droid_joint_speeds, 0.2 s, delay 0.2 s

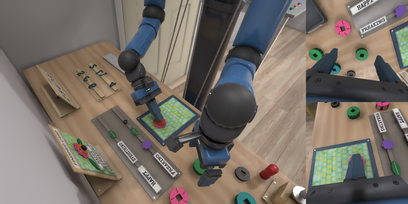R joints -27 -1 92 41 -68 115, 405 105 48, 7 72 -70, 100 -10 -1, 0. L joints 13 11 103 0 -113 123, 482 310 118, 1 0 -100, -69 -73 0, 94. Torso joints 715. Camera 709 342 556, -50 -44 -74, -68 73 3

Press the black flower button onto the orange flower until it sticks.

[0.49, 0.23, -0.24, 0.12, -0.32, -0.38, 0.68, 0.00, 0.00, 0.01, 0.00, 0.00, 0.00, 0.00, 0.000]
